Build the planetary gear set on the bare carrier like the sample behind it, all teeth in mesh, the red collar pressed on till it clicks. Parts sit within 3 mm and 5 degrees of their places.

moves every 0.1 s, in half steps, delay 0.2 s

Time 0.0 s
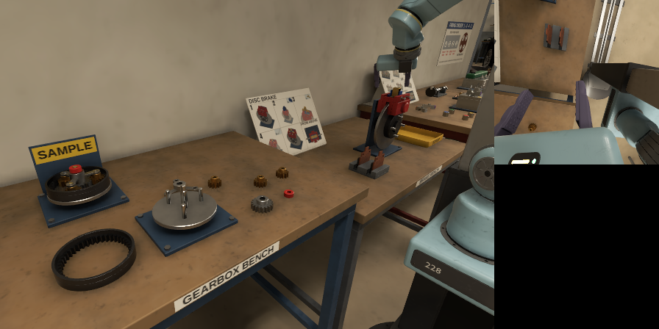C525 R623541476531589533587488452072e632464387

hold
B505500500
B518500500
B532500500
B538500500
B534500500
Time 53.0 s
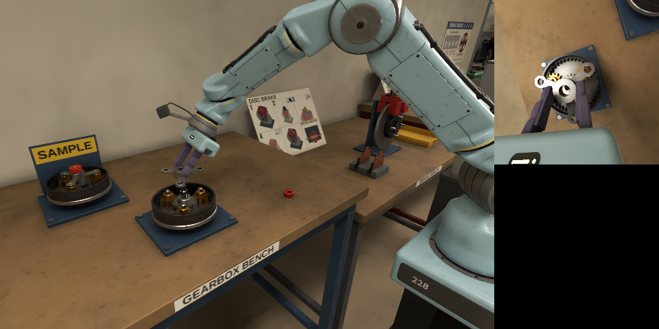C525 R462578397449579466444500583035e547497375

hold
hold
R500506500
R498512501
R498520501
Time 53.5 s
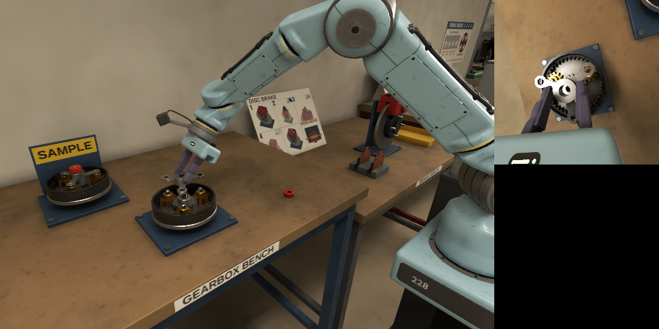C525 R461579396450579465443500582035e546498375

R500522500
R502520499
R501516502
R501516502
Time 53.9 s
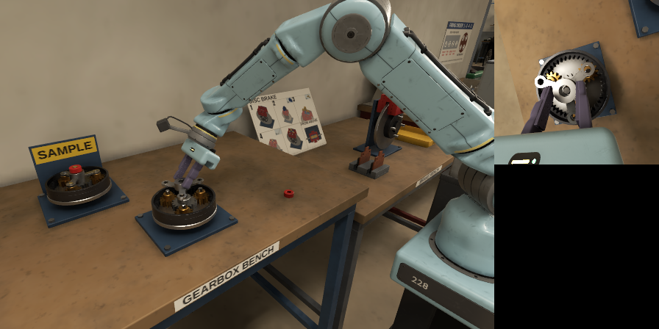C525 R461584396450579464443500582035e544500376

R500518500500500500500
R500516500
R500514500
R500508500
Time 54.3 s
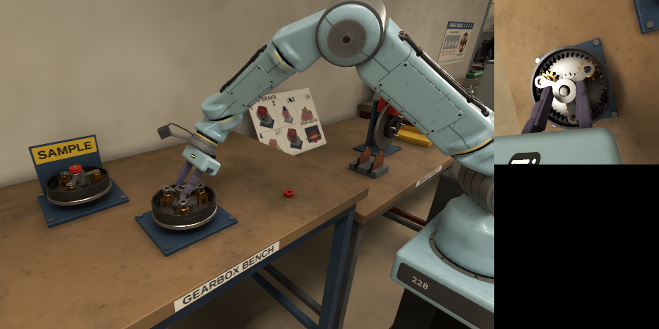C525 R461587396450579465443500582035e543502376

hold
hold
R500504500500500500510
R500504500500500500506
hold
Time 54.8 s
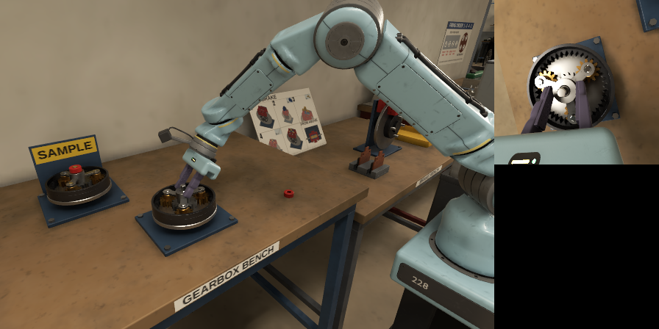C525 R461589396449579465443500582035e542502376

hold
hold
hold
R498494501
R499486502
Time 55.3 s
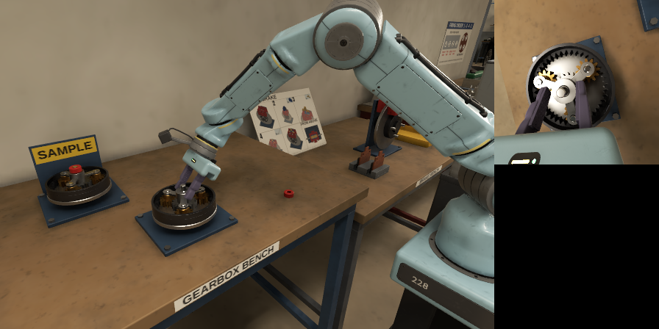C525 R461589396449579465443500582041e542503376

R506468506500504500500
R522456510500508500500
R553476524500518500500
R580504536500530500505
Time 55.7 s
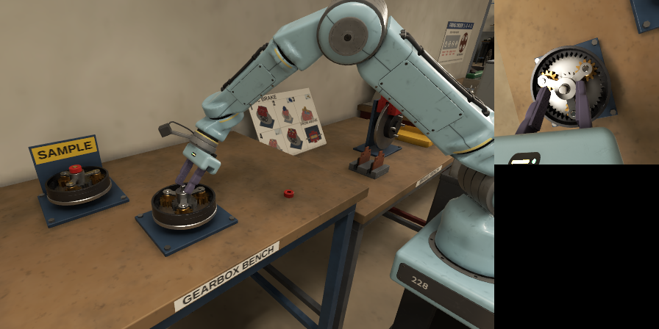C525 R463583398448579466445500584041e546499376

R587520538500536500500e537464491
R583522538500536500500
R578524535500536500500
R576522536502538499500
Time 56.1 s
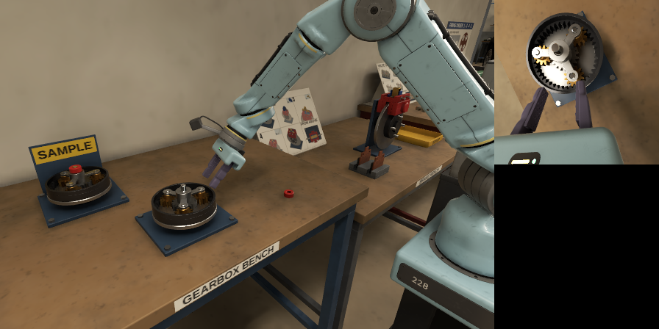C525 R481586406441578480468500595046e554490375

R575522534502538499500
R571520533500536500500
R574520536500538500500
R575520534500538500500
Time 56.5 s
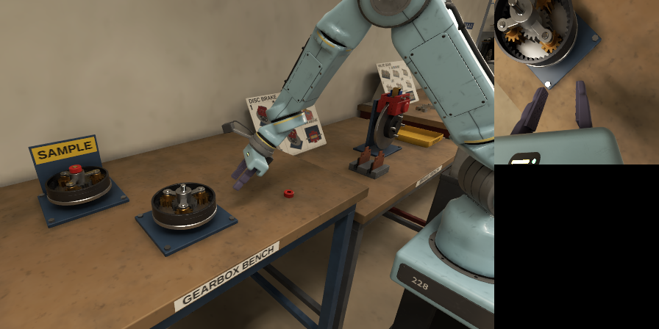C525 R497590414438578498496500600046e559486375

R575520534500536500500
R578522537500538500500
R585520539500538500500
R589518540500536500500
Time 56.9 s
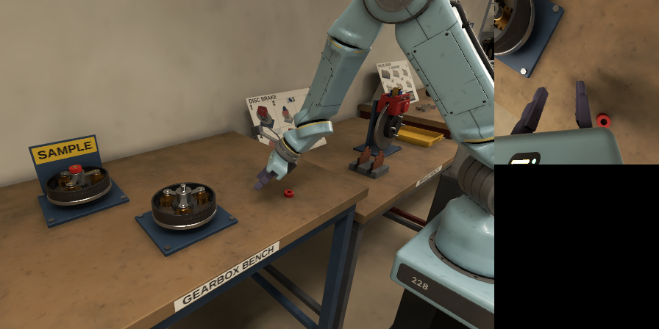C525 R514595422439578515524500597046e560485374

R582514536500530500500
R569510529500524500500
R541504517500514500500
hold
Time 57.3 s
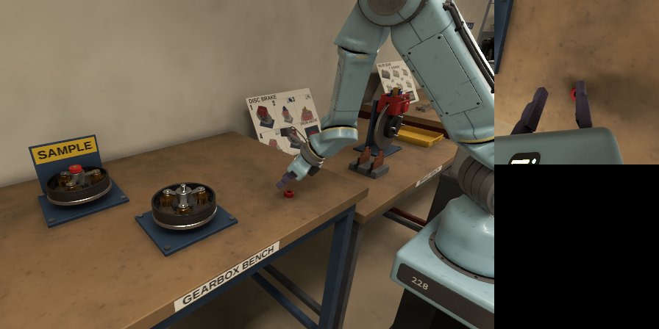C525 R532598430444578529546500589046e559486377

hold
hold
R496514495
R495528491
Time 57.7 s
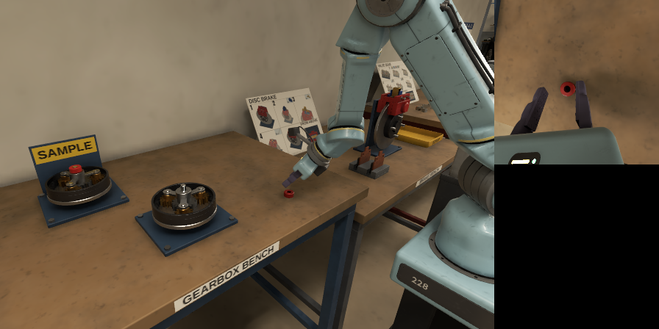C525 R533598430445578530548500588046e559486377

R495534491
R496530495
R497524497
R499516498
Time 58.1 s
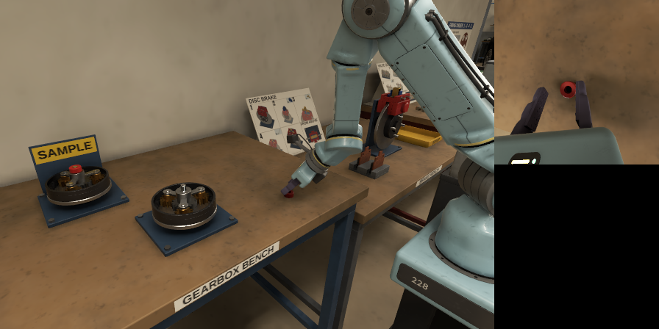C525 R532605429445578530548500588046e552492378

R502510499
hold
hold
R500498500502500499460
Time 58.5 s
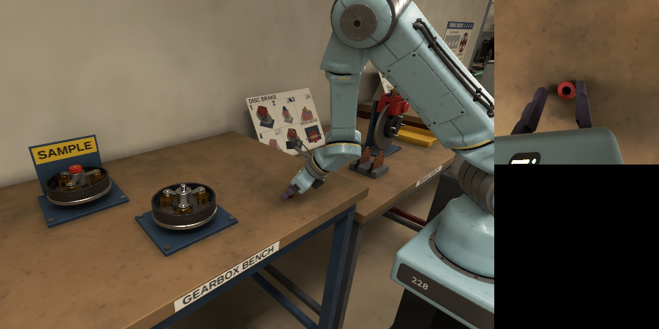C525 R532607429445578530548500588046e550494378

R498498501502500499460
R498500499500500500460
R500500500500500500462
hold
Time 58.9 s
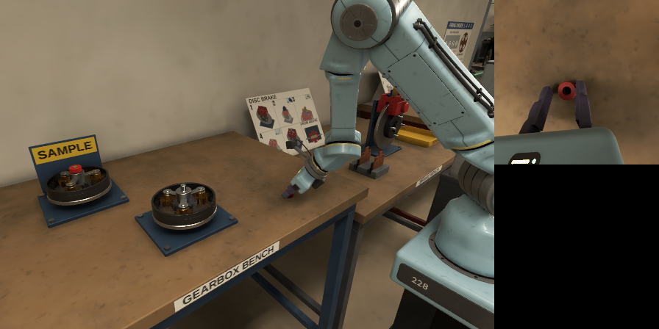C525 R532607429445578530548500588027e550494378

hold
hold
hold
R493476496
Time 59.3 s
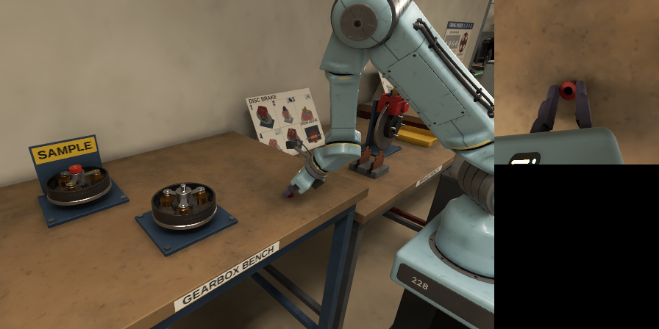C525 R532607429445578530548500588026e550494378

R480452489500502500500
R456444478500504500500
R427448468500506500500
R415456461500506500500
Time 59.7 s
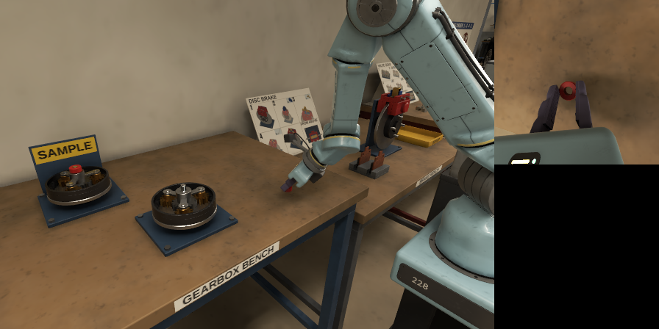C525 R527598426446578531549500587026e557487371

R410458458500506500500
R410464458500506500500
R407466457500508500500
R407468457500508500500
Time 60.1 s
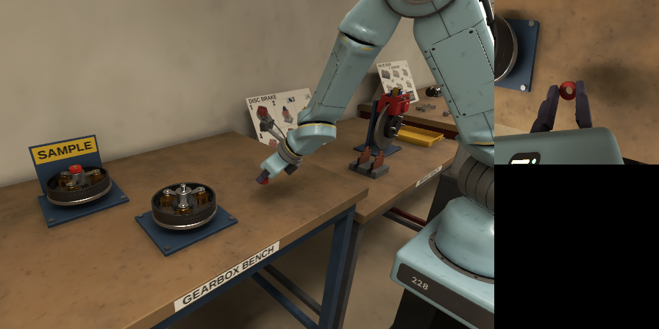C525 R508589417447578533553500585026e562483361

R408470459500506500500
R406472458500506500500
R406476458500506500500
R410478458500506500500
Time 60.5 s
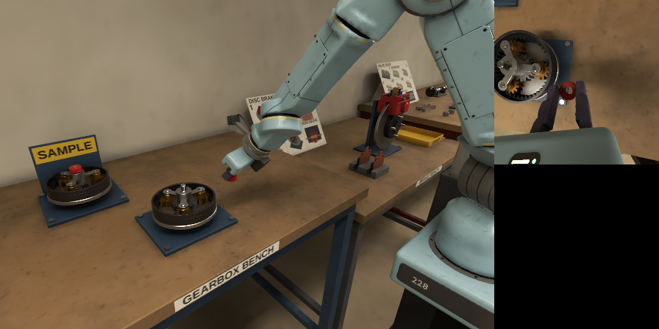C525 R487583407450578536558500581026e561484358

R412482460501506502500
R427492466501504502500e466528485
R446500475500502500500
R473502487
